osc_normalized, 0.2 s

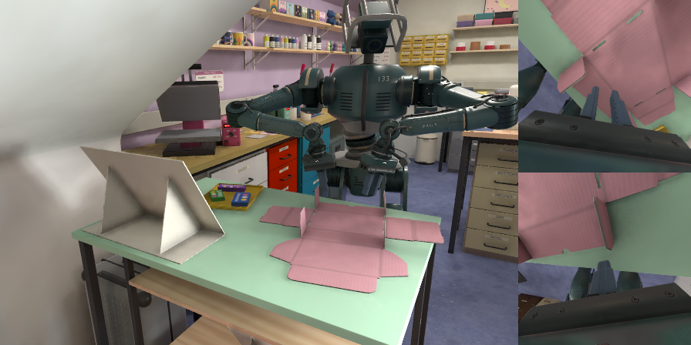R 269 -113 53, 0 22 -98, -1 -98 -22, 0. L 361 49 85, 5 -22 -97, 67 -72 20, 22. Base. Camera 1531 104 484, -90 -34 -28, -34 94 -2

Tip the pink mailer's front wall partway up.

[0.007, -0.061, -0.089, -0.030, -0.008, 0.011, 1.00, 0.113, -0.049, -0.038, 0.034, 0.061, 0.222, -0.04, 0.000, 0.000, 0.000]
